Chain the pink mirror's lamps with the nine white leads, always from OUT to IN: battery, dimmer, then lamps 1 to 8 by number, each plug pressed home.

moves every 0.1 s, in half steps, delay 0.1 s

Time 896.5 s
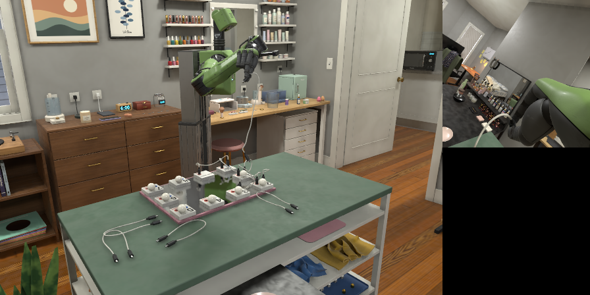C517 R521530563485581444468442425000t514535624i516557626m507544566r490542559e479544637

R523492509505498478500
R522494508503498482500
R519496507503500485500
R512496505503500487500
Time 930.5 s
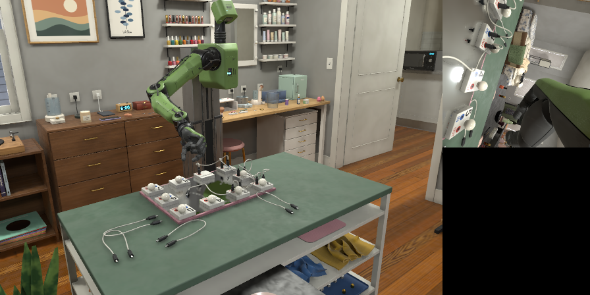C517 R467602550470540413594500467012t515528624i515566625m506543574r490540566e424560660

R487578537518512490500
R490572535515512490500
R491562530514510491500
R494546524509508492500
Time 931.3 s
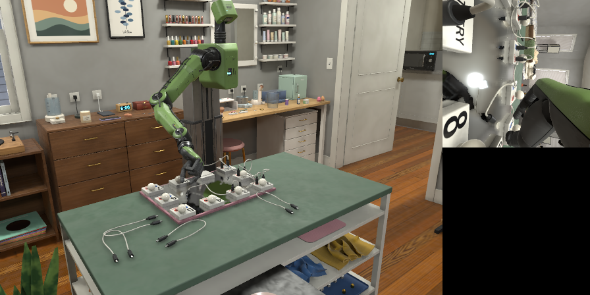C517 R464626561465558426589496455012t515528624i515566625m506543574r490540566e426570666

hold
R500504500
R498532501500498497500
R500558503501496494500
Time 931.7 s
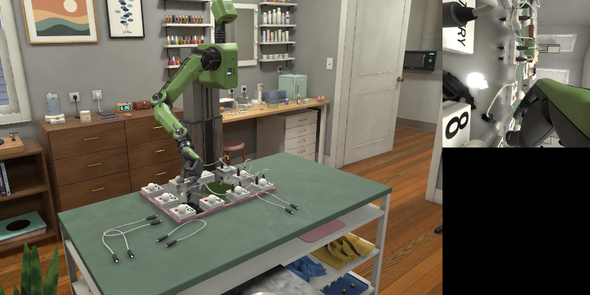C517 R464627561466558426589496455012t515528624i515566625m506543574r490540566e426570666

R501560504501498494500
R501542502
R501520502
hold
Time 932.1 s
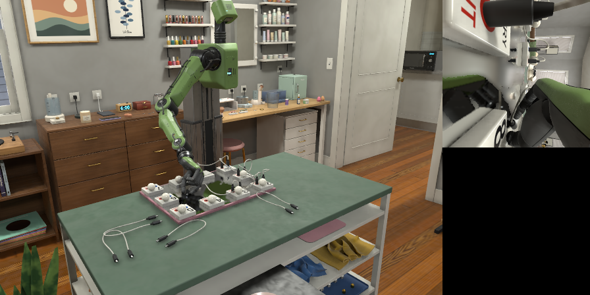C517 R464637562469559426590493457011t513528624i515566625m506543574r490540566e432577668

hold
Rt503502500i500497499
Rt504507499i501492498m500500498r500500498
Rt504512497i502488497m500500497r500500497
Rm500500497
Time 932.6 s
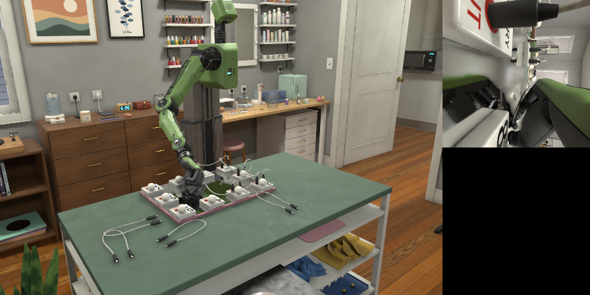C517 R464637562468559426590493457006t512531623i516562624m506543573r490540565e432578668

Rt503508498i501493498m500500497r500500497
Rt502505499i501493498m500500497r500500497
Rt502505499m500500497r500500497
Ri501492498m500500497r500500497
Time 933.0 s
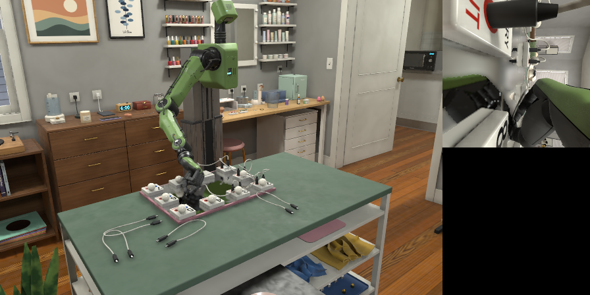C517 R464637562469559426590493457000t514536622i516559624m506543569r490540561e432578668

Rt502506499m500500497
Rm500500497r500501497
hold
Rt502508498i501491497m500501498
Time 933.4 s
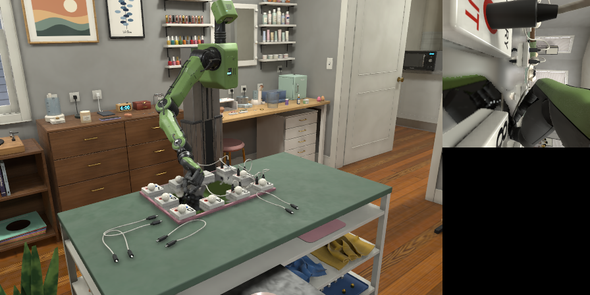C517 R464637562469559426590493457000t514536623i516559624m506543565r490541558e432578668

Rr499501499
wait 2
R497496500
R497486500
R500474500t501506499i501492498m500501499r500501499
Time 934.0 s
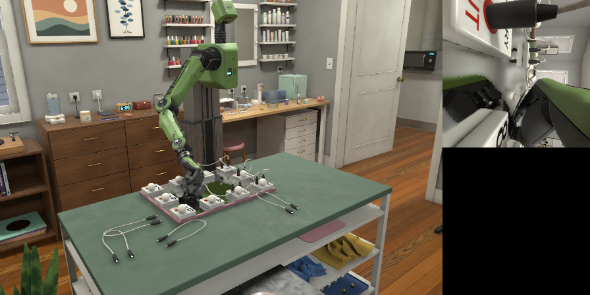C517 R464637562468559426590493457000t514537623i516559624m506544563r489542556e432577668

R501466502t500502499i500496499
R501470502t500501500i500497500m500500501r500500501
R498480501m500499502
R500492500t500503500r501499502
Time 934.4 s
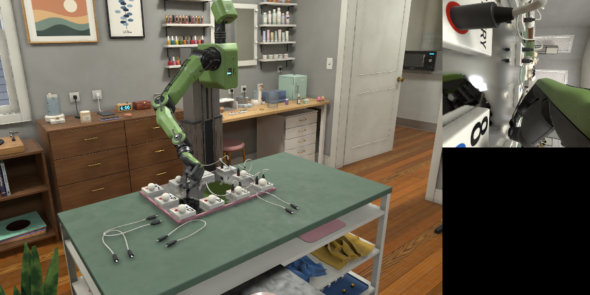C517 R464631562468559426590493457002t514535623i516559625m507545563r489543556e428573667

R500496500t500504499i501495498m500500502
Rt500505499r500500501
Ri501495499r500500501
hold
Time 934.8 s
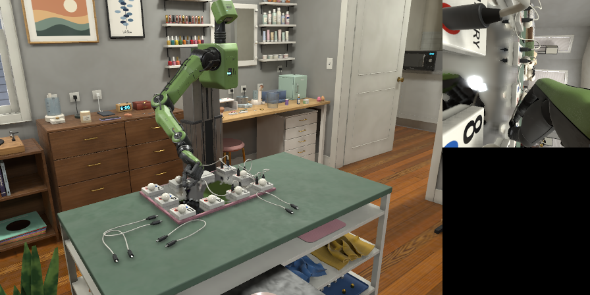C517 R464630562468559426590494456001t514535624i516558625m507544565r490542558e427572667

hold
hold
hold
R503500500
hold
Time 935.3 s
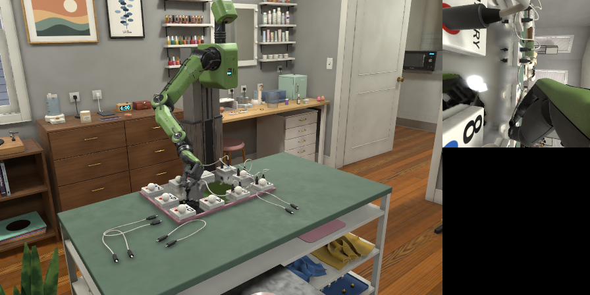C517 R464630562468559426590494456001t514536624i516558625m507544566r490542558e427572667

hold
hold
R505472493504512492500
R511446488506524482500
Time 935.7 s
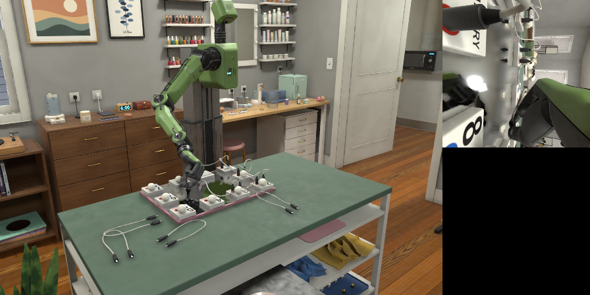C517 R464630562468559426589493456001t514536624i516558625m507544566r490542558e427573667

R515440487505530475500t500505499i501494498
R518456490505530475500
R517464489504530473500
R515468487504530473500
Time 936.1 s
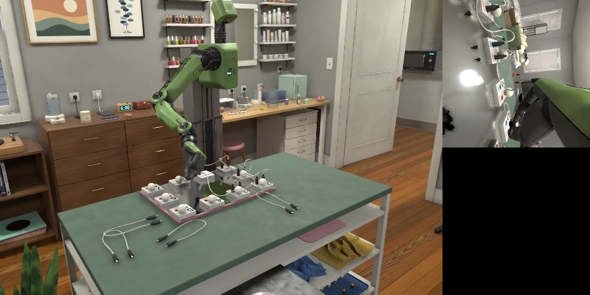C517 R467620560465568436576481438001t513535624i516558625m507544566r490542558e427569664

R513468487502530475500
R511470488502528475500
R511470488501528473500
R508474488503528472500
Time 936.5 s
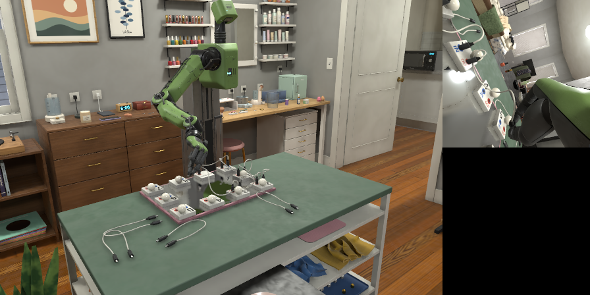C517 R469614557466576444557470424001t513535624i516558625m507544566r490542558e430569662

R510474487501528470500
R510476487500528472500
R510480487500528472500
R508486488501526470500
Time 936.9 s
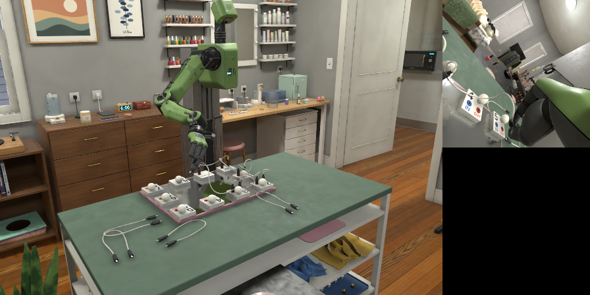C517 R472610555472583452533461414001t513535624i516558625m507544566r490542558e433570660

R510488490501526470500
R512490490501526470500
R514492489501526470500
R514496489501524470500
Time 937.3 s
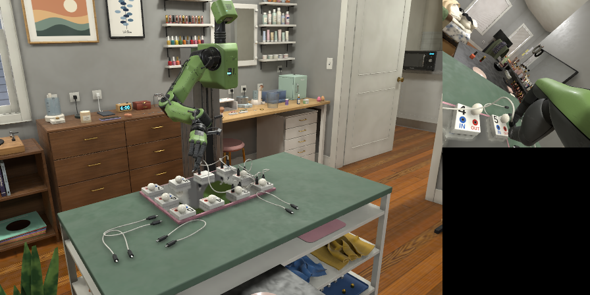C517 R474608553482589457508458410001t513535624i516558625m507544566r490542558e438571658

R512498490501524470500
R512498490501526470500
R514498489503526469500
R515498487503526469500
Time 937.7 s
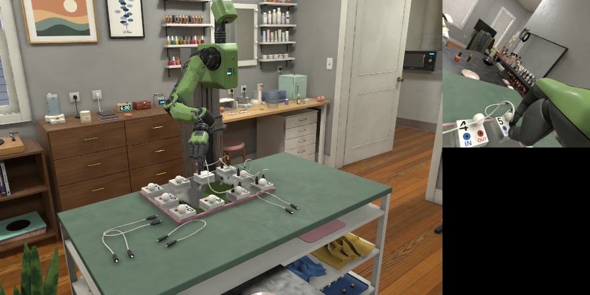C517 R478608551495592461483460410001t513535624i516558625m507544566r490542558e444573656

R513502487503526469500
R511506488503526472500
R510508490503526472500
R512508490504526471500
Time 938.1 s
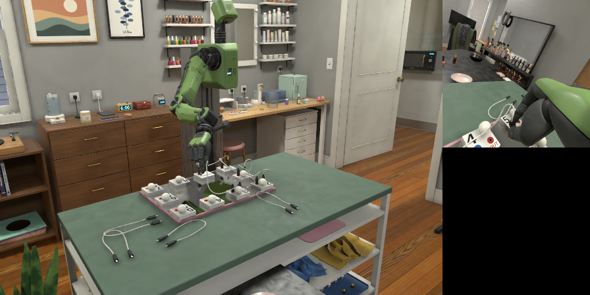C517 R481609548508592463459469414001t513535624i516558625m507544566r490542558e451573654

R510510490504526471500
R510512490505528472500
R508514491505528472500
R509514492504528473500
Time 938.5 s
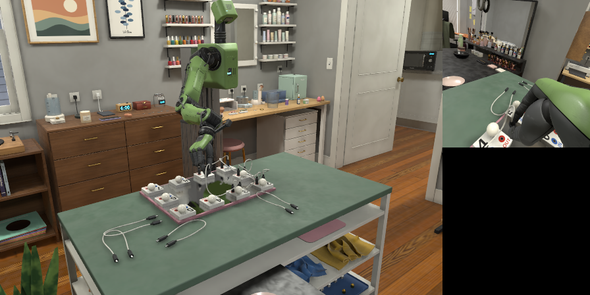C517 R483611546520591463438482424001t513535624i516558625m507544566r490542558e458573652

R508516494504528473500
R508516494504528473500
R511514494504530473500
R512514495505530475500
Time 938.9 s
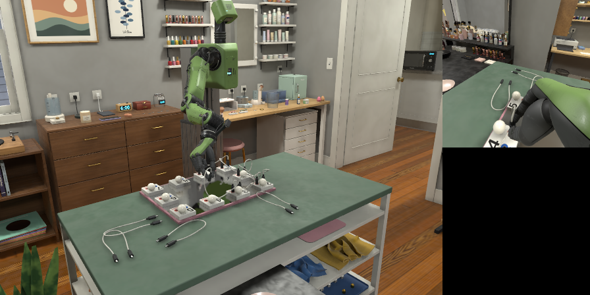C517 R486614544530587460422498437001t513535624i516558625m507544566r490542558e464571649

R510514497505530475500
R509514498505528478500
R507510499503518485500
hold
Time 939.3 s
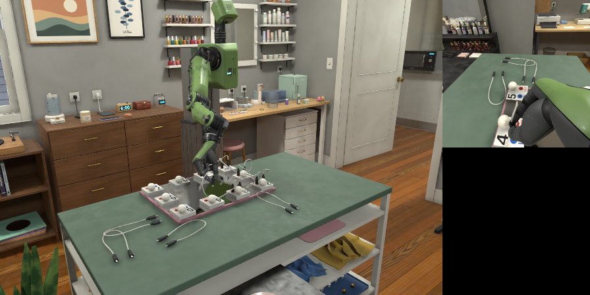C517 R488617543537582457412515454001t513535624i516558625m507544566r490542558e471569647

hold
hold
Rt502505498
R498496501500502500500
R488478507500510500500
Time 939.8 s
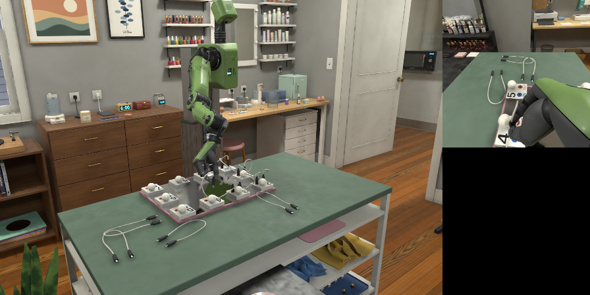C517 R488617543537582456412516455001t513536624i516558625m507544566r490542558e472568647

R473456515500520500500
R462436523500530500500
R460424528500534500500t500506499i500494498
R474412519500526500500t501508498i501492497m500500499r500500499
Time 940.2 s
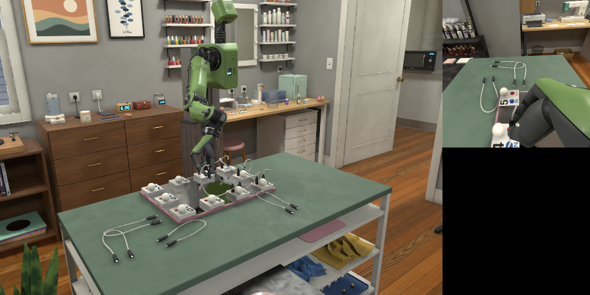C517 R483610546531582452407516467001t514536624i516558625m507544566r490542558e467569648

R495408507t500509498i501491497m500500498r500501498
R523420484501492502500t501510497i502490496
R544444466503474500500t501509497i502491497
R557470456502466499500t501504499i501495499
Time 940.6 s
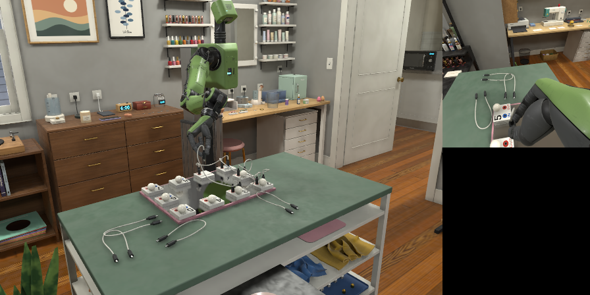C517 R481592547527582449404516475000t514536624i516558625m507545564r490543557e465565645

R560488456500464500500m500500501r500499501
R550498466498470501500t500505499i500493498
R536500478498480501500t501507498i501492497
R519500489497490500500t501509497i501491496m500500499r500501499
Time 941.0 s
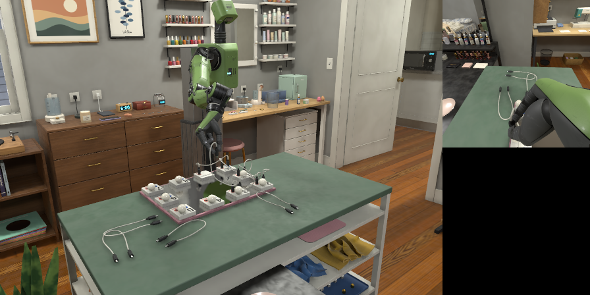C517 R493589539537583458413516454001t514536624i516558625m507544564r490542557e475558641

Rt501505498i501495498
Rt502505499m500500501r499500500
Ri501495499r500499501
R506502501500498500500r500499502
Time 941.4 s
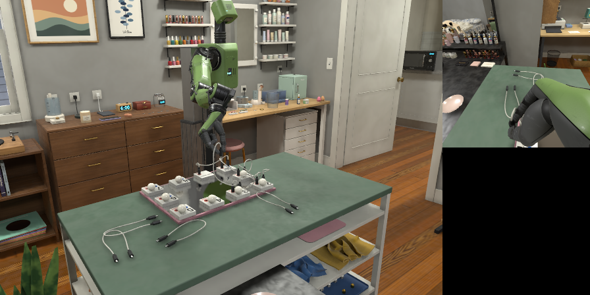C517 R495589537539582459415516450001t514535624i516558625m507544564r490543557e476556641

R523520496500490500500
R542542491500482500500
R544556487500478500500
R533556486500480500500t501506498i501494498
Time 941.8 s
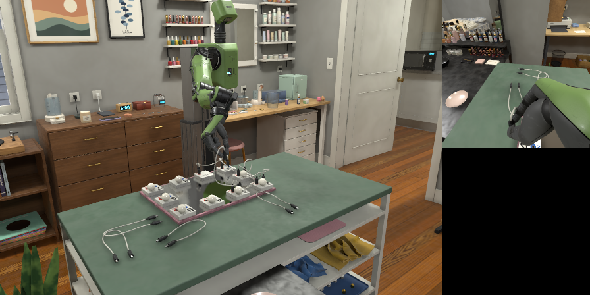C517 R499593536542582461418516445000t515536624i516558625m507544565r490542558e479556641

R525554492500482500500t501508498i501492498r500500499
R520554499499482498500t501509497i501491497m500500499
R512564505493486498500t501510497i501490497m500500498r500501498
R500570510489494499500t501511496i502489496
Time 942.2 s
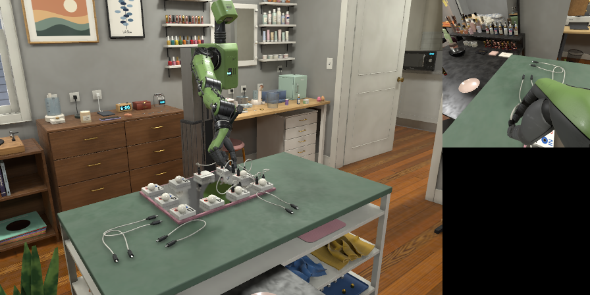C517 R506604535547582468427516434000t515536624i516558625m507544565r490542558e486549639

R480560514494506499500t501510497i502490497
R463536515502518499500t500506498i501494498
R448516519506526501500t500505499m500500501r500500501
R441508526508528501500r500499501
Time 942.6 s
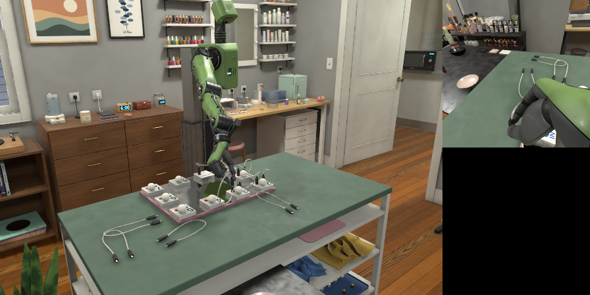C517 R503616537547580464425514435000t515537624i516558626m507544563r490543556e484557642

R444502526506528501500m500500502r500499502
R453502521503524500500
R464504517500516500500t501507498
R478502511500510500500t501506498
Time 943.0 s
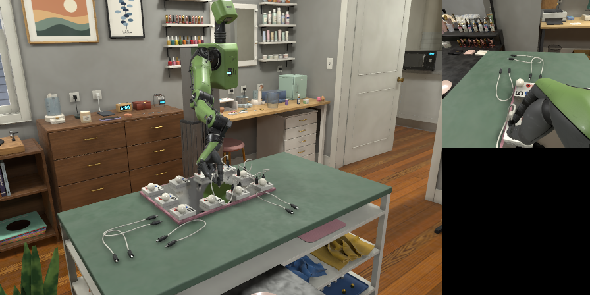C517 R491617542539582458414516451000t515536624i516558625m507544565r490542558e475566646

R489500509
R497498503500502500500
hold
hold
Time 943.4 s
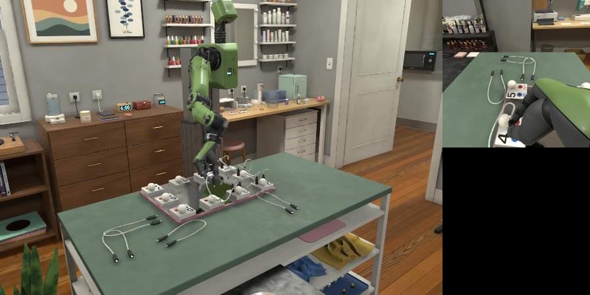C517 R488617543537582456412516455000t515536624i516558625m507544565r490542558e472568647

R501494502498486510500
R503488503494474518500
R502484506491468523500t500505499i501495499m500500501
R504484507491468523500r500500501
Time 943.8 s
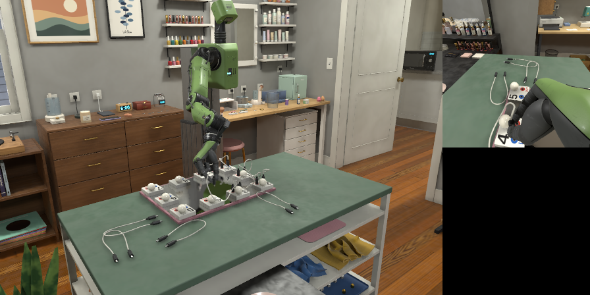C517 R488616543535584458415510448000t515536624i516558625m507544565r490542558e470570648

R505486509491468523500
R505486509491468523500m500500501
R500488510492470525500
R499488511492470525500t500504499
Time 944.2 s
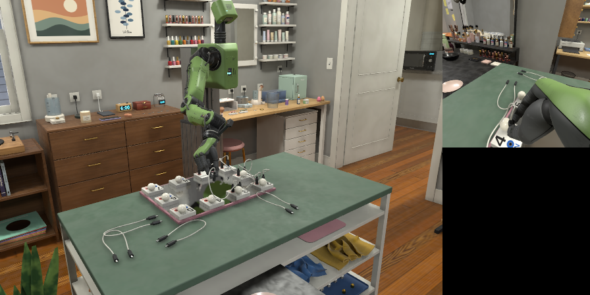C517 R489613545530586460429492430000t515536625i516558626m507544567r490542559e463573651

R497492513490470526500
R496494514492470528500r500499501
R494498515493472526500i500495498
R493500516495472528500
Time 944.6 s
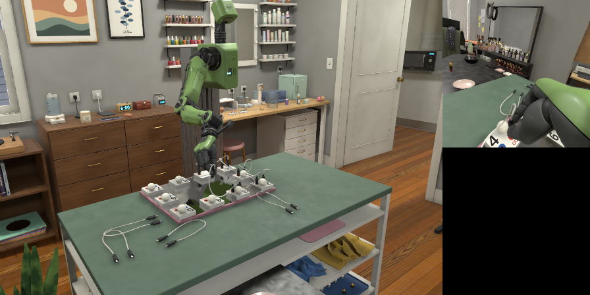C517 R488612547522589460448476418000t515536625i516558626m507544567r490542560e456575654

R490502516493472529500
R490504516495472528500
R488506517495474528500
R487504516494474531500
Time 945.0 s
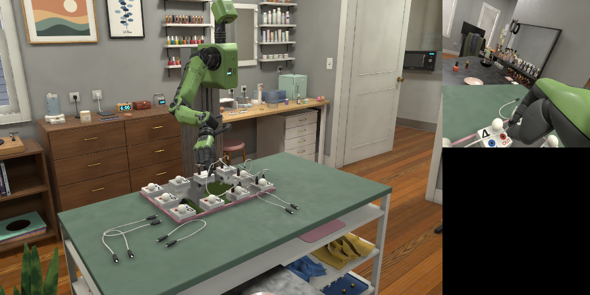C517 R485612551511591460472464411000t515536625i516558625m507544567r490541560e449576657

R489504515494472531500
R487504513493474529500
R486504511495474528500
R486506511494474531500
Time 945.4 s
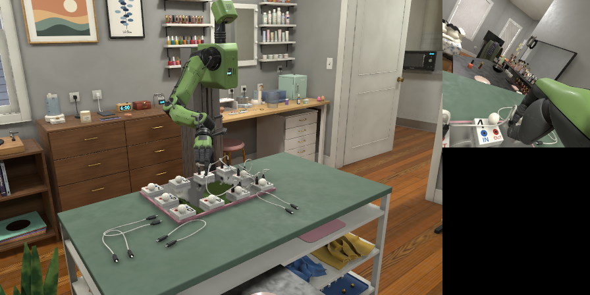C517 R482613554499590457497457410000t515536625i516558625m507544567r490541560e442575659

R487506513494474531500
R487506513494474531500
R486510514493474529500
R485514513496474529500
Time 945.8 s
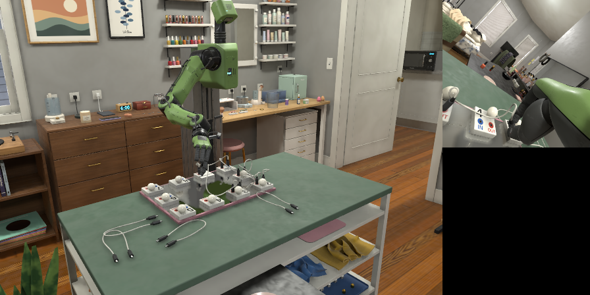C517 R479614556488587452523456413000t515536625i516558625m507544567r490541560e436573661

R485518513496474529500
R485518513496474529500
R485518513494474531500
R485518513494474531500
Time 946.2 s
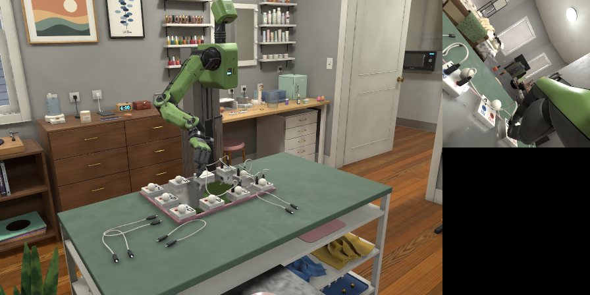C517 R475616558480582446548460422000t515536625i516558625m507544567r490541560e432571662

R481518511494474531500
R479518509494474531500
R479518507494474531500
R480520504493476529500
